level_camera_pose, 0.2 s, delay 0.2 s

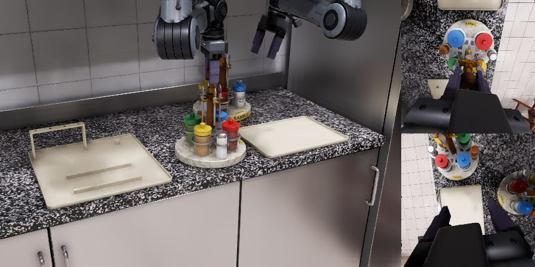R 214 375 1578, -32 93 -19, -52 0 86, 80. L 38 421 1427, 0 100 0, 28 0 -96, 31. Base. Camera 1522, 0 39 92, 100 -1 0
R554594645468593481448500586080 L509605607500600500528500404031 B500500500

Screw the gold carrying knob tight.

L509605607500600500472500404021
